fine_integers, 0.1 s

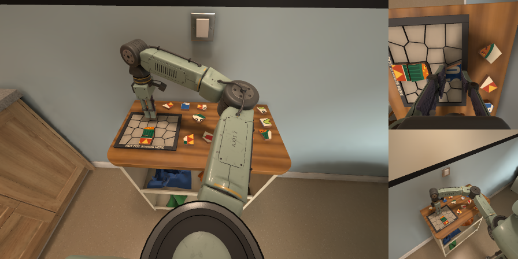R 706 257 908, -2 0 -100, 100 1 -2, 34. Base. Camera 234 9 1342, 66 8 -75, 12 -99 0
70640,25736,90812,-21970,-22288,159,3400,0,0,0

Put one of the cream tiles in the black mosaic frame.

70857,25818,90307,-21929,-22400,-36,2932,1,-2,0
